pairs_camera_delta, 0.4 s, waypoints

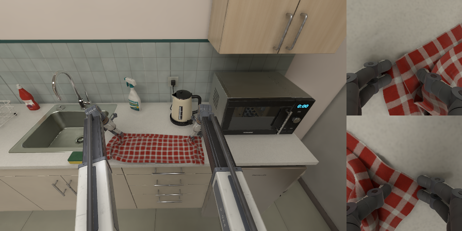R 154 139 1005, -7 69 72, 81 -38 44, 36, tips 0 -27 146, 12 26 147, -12 26 146. L -362 121 1019, 29 57 76, 82 26 -51, 36, tips 0 27 146, 12 -26 147, -12 -26 146. Camera 763, 0 -77 -63

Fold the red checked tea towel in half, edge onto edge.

R: position x=+0 y=+2 z=+1 rotation rx=+0.5 ry=+0.2 rz=-0.1 grip=-1 thumb thumb_x=+0 thumb_y=+0 thumb_z=+1 index index_x=+0 index_y=+0 index_z=+0 middle middle_x=+0 middle_y=+0 middle_z=+0 | L: position x=-14 y=+2 z=+1 rotation rx=+0.0 ry=+0.1 rz=-0.1 grip=+1 thumb thumb_x=+0 thumb_y=+0 thumb_z=+0 index index_x=+0 index_y=+1 index_z=+0 middle middle_x=+0 middle_y=+0 middle_z=+1
